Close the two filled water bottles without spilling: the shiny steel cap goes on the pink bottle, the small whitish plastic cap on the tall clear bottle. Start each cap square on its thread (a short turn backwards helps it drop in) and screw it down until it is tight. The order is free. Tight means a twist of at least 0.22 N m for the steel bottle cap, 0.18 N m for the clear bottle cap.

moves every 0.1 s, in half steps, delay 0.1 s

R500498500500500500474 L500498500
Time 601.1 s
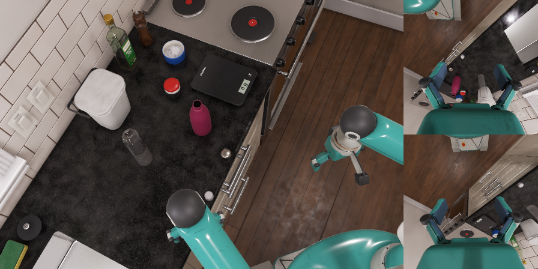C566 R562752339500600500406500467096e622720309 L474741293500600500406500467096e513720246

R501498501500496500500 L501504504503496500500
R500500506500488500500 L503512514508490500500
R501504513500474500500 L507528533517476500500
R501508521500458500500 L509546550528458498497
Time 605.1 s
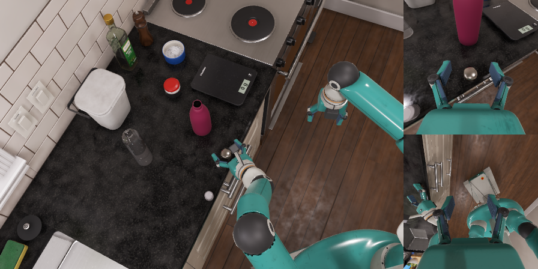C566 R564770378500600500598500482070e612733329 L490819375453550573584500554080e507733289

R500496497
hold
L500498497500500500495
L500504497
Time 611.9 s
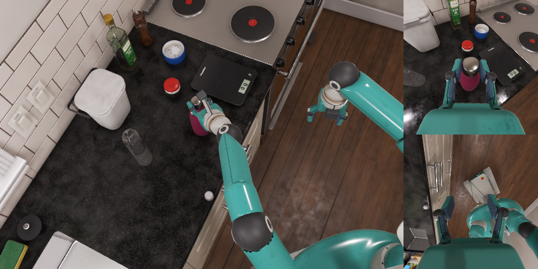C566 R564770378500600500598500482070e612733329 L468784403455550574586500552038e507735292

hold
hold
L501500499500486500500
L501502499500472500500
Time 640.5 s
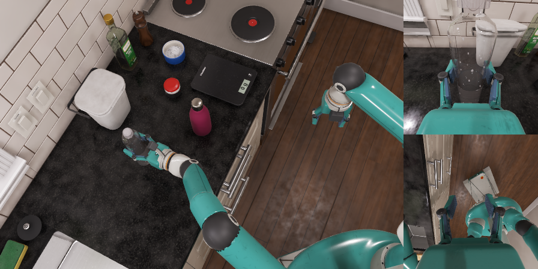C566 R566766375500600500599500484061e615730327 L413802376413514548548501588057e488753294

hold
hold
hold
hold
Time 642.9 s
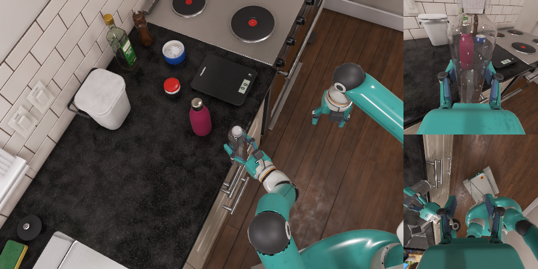C566 R566766375500600500599500484061e614730327 L501796372440515578579500561057e516729289

L609496497501516501500
R499498499 L608496499500514500500
R492498494 L608500499500514500500
R480496491500500500504 L605504496500516500500
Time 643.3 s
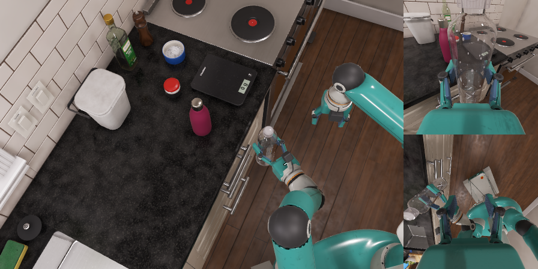C566 R565766375500600500599500484061e614730327 L525796371449515585585500552057e527727292

R461496482 L592518497500516500500
R444498476501500499508 L576532498500514500500
R434498475 L552530499501510501500
R438498476 L530520499500506500500
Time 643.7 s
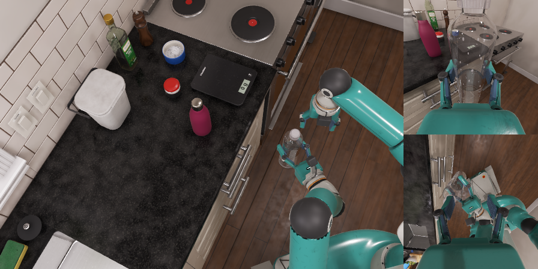C566 R556766371500600501599500484069e608733326 L543802371458514590590500543057e540729297

R454498481 L513506499
R472498485
R489498494 L501496499
hold
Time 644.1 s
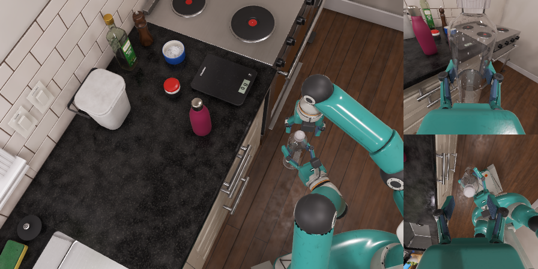C566 R547766368500600501599500484069e598738326 L546804371459515590591500541057e543730300

hold
hold
R500500497500500500496
R499504499500500500481
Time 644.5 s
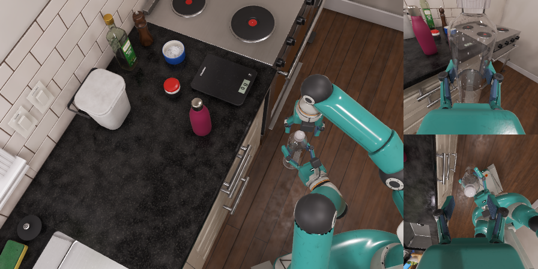C566 R547766368500600501599500484069e597738326 L546804371459515590591500541057e543731300

R500512500
R501520501500500500484
R500528500
R500532500
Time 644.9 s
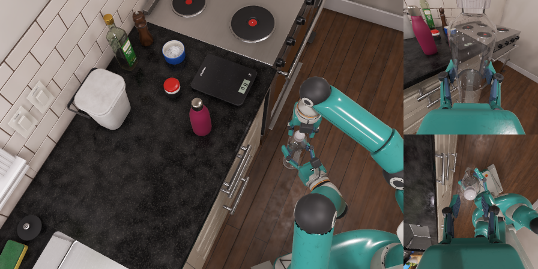C566 R547770368500600500599500484046e599737326 L546804371459515590591500541057e543731300

R501526499
R501518499
R500508497
hold
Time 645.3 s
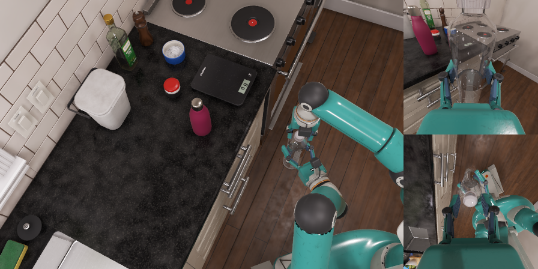C566 R547776368501600500599500484046e602735326 L546804371459515590591500541057e543731300

hold
R501496499500500500460
R501498499500500500460
R501498499500500500460
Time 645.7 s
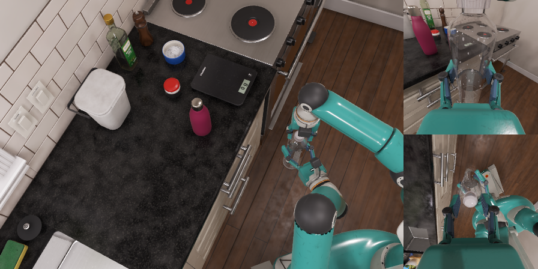C566 R547776368500600500599500484043e602735326 L546804371459515590591500541057e543731300

R500496500500500500462
R501496499
L500496497
R501496499500504500500
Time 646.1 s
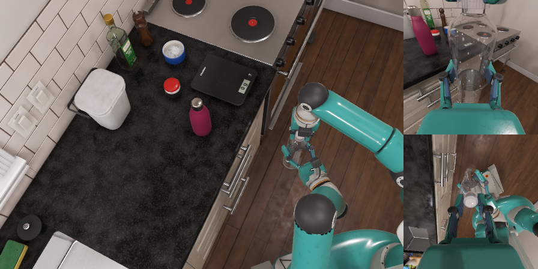C566 R547776368500600500599500484029e602735326 L546804371459515590591501541057e543730300

R501496499500526500500
R500498500501552501500
R500498500501576501500
R501498499500594500500
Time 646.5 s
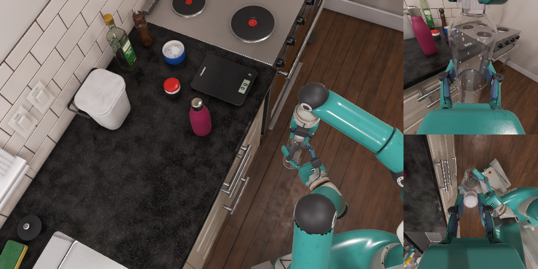C566 R547776368500600500591500459029e602735326 L546804371459515590591501541057e543730300

R500498497500602500500 L501496499501500499500
R499498499501602501500
R500496500501602501500
R501496499500604503500
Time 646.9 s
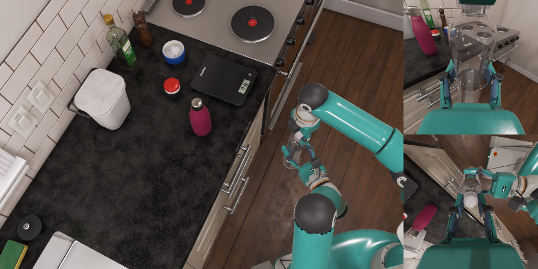C566 R547776368501600501539500408029e602735326 L546804371459514590591500541057e543731300

R501498499500604503500
R501498499501602501500
R499498499500602500500 L500496497
R499498499500604500500
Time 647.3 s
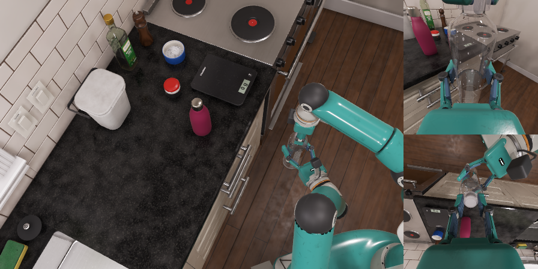C566 R547776368500600500464501407029e602735326 L546804371459514590591500541057e543731300

R500498500501604501500
R501496499501602501500
R501496499501602501500
R500498500501604501500
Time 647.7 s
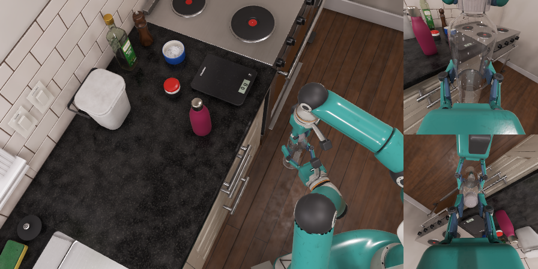C566 R547776368500600500409500458029e602735326 L546804371459514590591500541057e543731300

R500498500501604501500
R500498500501602501500
R501498499501602501500
R500498497501604501500
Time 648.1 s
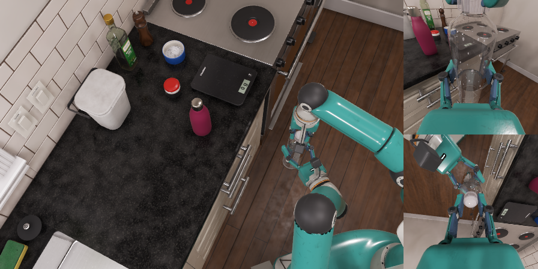C566 R547777368500600500405500533029e602735326 L546804371459514590591500541057e543731300

R500498497501604501500
R500498500501602501500
R500498500501602501500
R500496500501600501500
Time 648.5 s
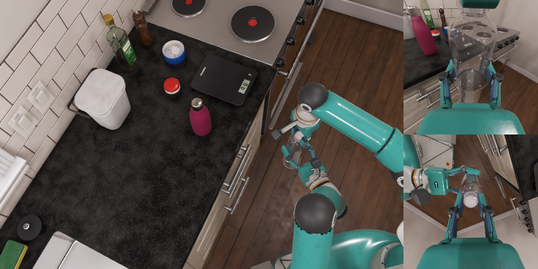C566 R547777368500600500455500589029e602735326 L546804371459514590591500541057e543731300

R500496500501582501500
R500498497501560501500
R500498497501534501500
hold
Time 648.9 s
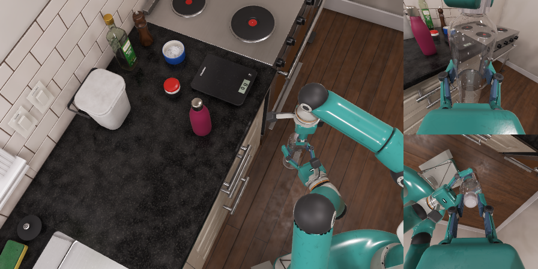C566 R547777368500600500506500600029e602735326 L546804371461514591592500540057e542731300

R500496500
R500496500500504500500
hold
L500496497500494500500
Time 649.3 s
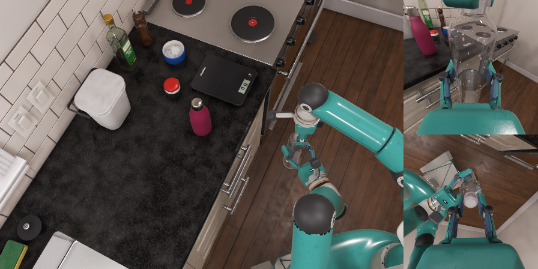C566 R546777368500600500507500600029e602735326 L546804371461514591592500539057e542730300

hold
hold
R501498499500504500523
hold
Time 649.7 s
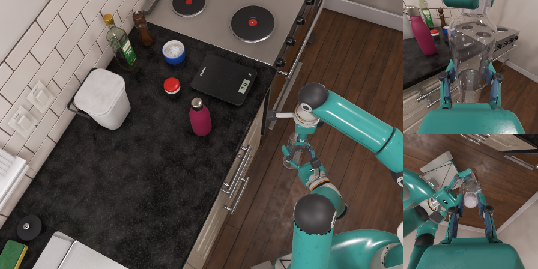C566 R547777368500600500507500600029e602735326 L546804371460515591592500540057e542730300

hold
hold
hold
R499496499
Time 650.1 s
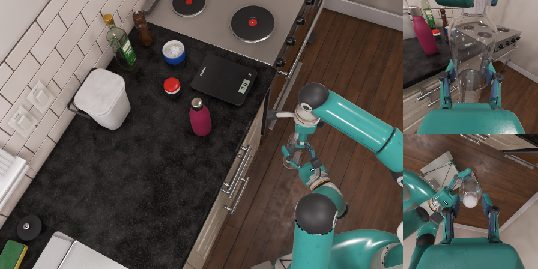C566 R547777368500600500508500600052e603735326 L546804371458514590591500542057e543731300

R499494499 L501498499500502500500
R500486497
R504472499501500501506
R514454503
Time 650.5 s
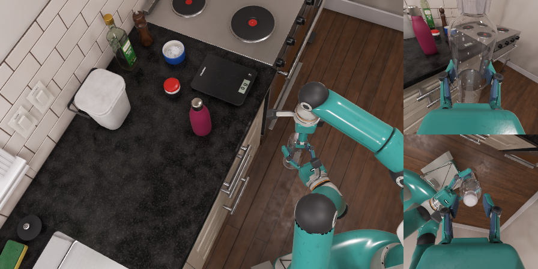C566 R547775368500600500509500600052e602735326 L546804371459515590591500541057e543731300

R531444509500500500524 L499494499
R561460519 L490486498
R586482528501500499525 L477478500500496500500
R593492530 L455466499500492500500
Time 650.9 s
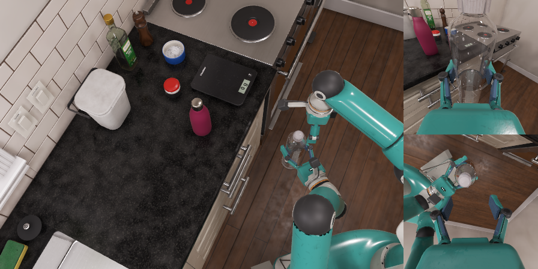C566 R556767372500600500509500600078e605734327 L544803371459515590591500542057e542730299

R583494528500500500515 L432458499501488501500
R558496519 L408468500501486499500
R535496510 L395482501501484499500
R515496504 L391492500500484500500
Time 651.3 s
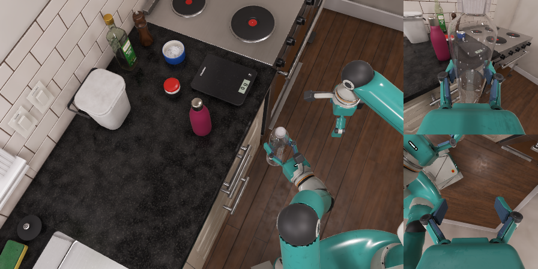C566 R572766377499600500509500600096e618729326 L528796371451514586587500550057e532727293

L391496500500484500500
L391496500500484500500
L391496500500484500500
L391496500500486500500
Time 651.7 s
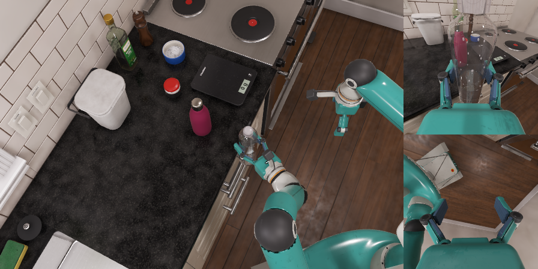C566 R573766377500600500509500600096e620729326 L504796373441514579580500560057e520728290

L391496500500486500500
L393496498500484500500
L393496498500484500500
L391496500500486500500
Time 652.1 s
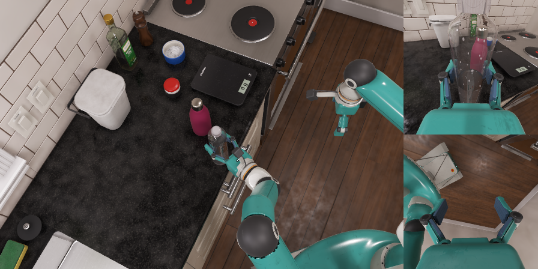C566 R572766377500600500509500600096e620729326 L480796373432514572573500568057e510731288

L391494500500486500500
L392494501500484500500
L394496500500484500500
L394498500500486500500
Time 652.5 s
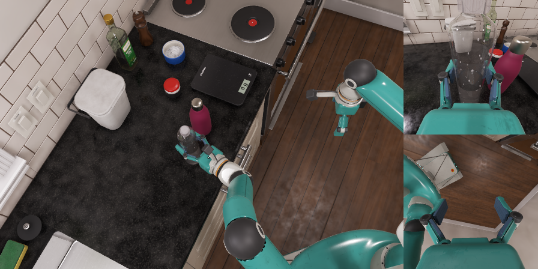C566 R572766377500600500509500600096e620729326 L456796374425514564565500576057e502735287

L392496501500486500500
L392496501500484500500
L395494501500484500500
L400496500501486499500
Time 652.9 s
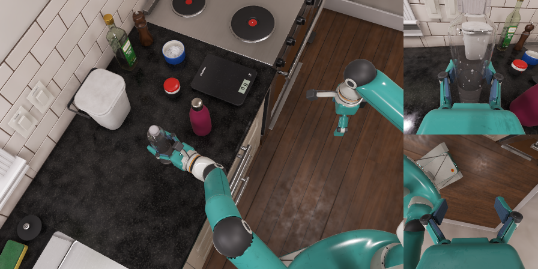C566 R572766377500600501509500600096e620729326 L432796375418514555556501583057e495741289

L408498500501488499500
L431508500500490500500
L459518501
L484524501
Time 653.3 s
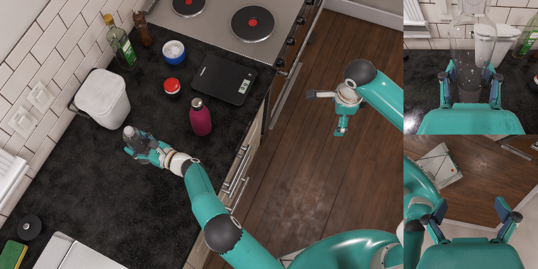C566 R572766377500600501509500600096e620729326 L414798375414514548549501587057e489749292

L497524500500500500531
L503512500
L503500500
hold
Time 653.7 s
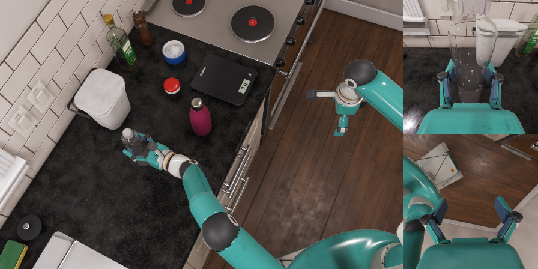C566 R573766377500600500509500600096e620729326 L413802376413514548549501587062e488752294

R501498499
hold
hold
hold
L510498493
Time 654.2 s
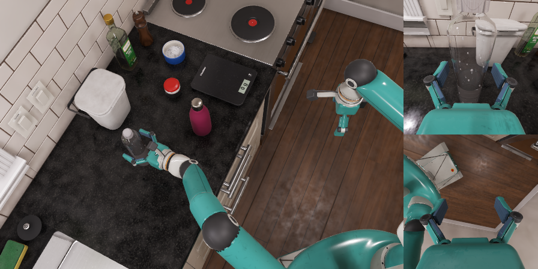C566 R573766377500600500509500600096e620729326 L413803376414514548549501587088e488752294

L523498486
L544496477
L563496467
L577496459
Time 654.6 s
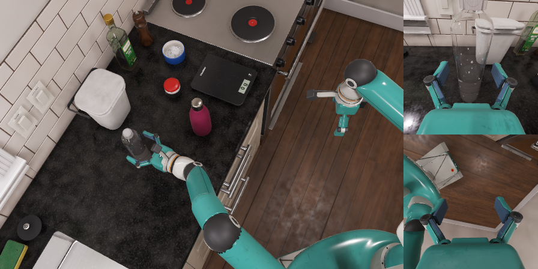C566 R573766377500600500509500600096e620729326 L418803373414514548549501587088e489749292

L584496455
L581496455
L571496462
L551498473500498500500
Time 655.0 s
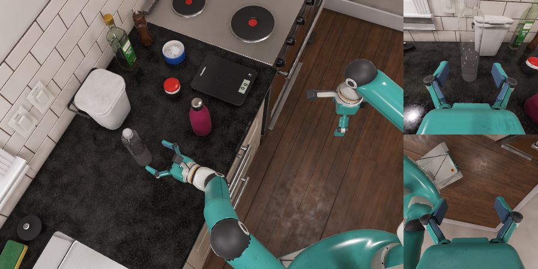C566 R573766377500600500509500600096e620729326 L435802364414514549549500587088e494741287

L530500482
L513498493
hold
hold
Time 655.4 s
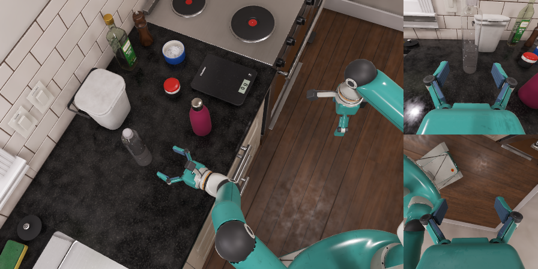C566 R573766377500600500509500600096e620729326 L442802359413514548548500587088e496738286

L500498497
hold
hold
hold
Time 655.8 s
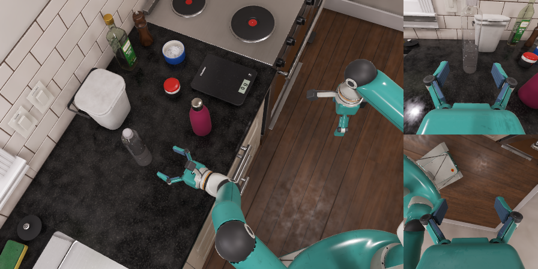C566 R573766377500600500509500600096e620729326 L442802359413514548548501588088e496738286

hold
hold
hold
hold
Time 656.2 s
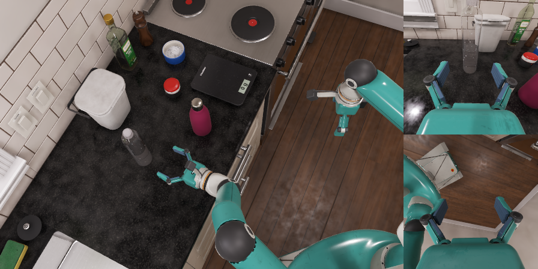C566 R573766377500600500509500600096e620729326 L442802359413514548548501588088e496738286

hold
hold
hold
hold
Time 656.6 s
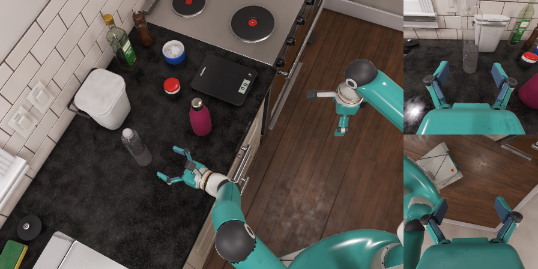C566 R573766377500600500509500600096e620729326 L442802359413514548548501588088e496738286

done
